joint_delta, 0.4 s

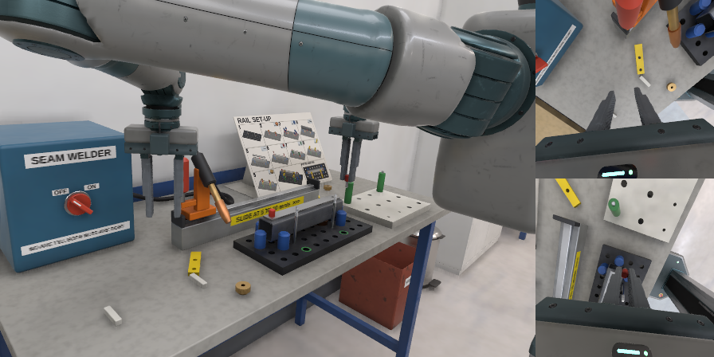R joints 92 46 -97 128 -93 85 -18, 476 -202 150, 0 0 -100, -99 -17 0, 14. L joints 107 60 -116 114 93 -76 14, 536 359 156, 0 0 -100, -62 -79 0, 42. Torso joints 772. Base. Camera -98 726 444, 67 -69 -28, -71 -71 6

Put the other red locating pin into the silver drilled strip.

R481435503459485494525486 L500501500501500500501500 B500500500
